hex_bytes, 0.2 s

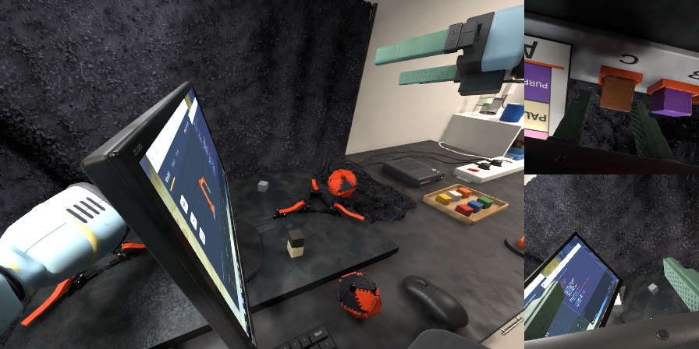R 212 5 351, -67 17 72, 74 26 62, 110. L -326 363 496, -29 61 74, -94 -2 -35, 44. Base. Head -31 29. Camera 1188, 0 48 87, 100 0 0

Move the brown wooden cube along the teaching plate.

800800800800800800000828806827800800800991800800800800800
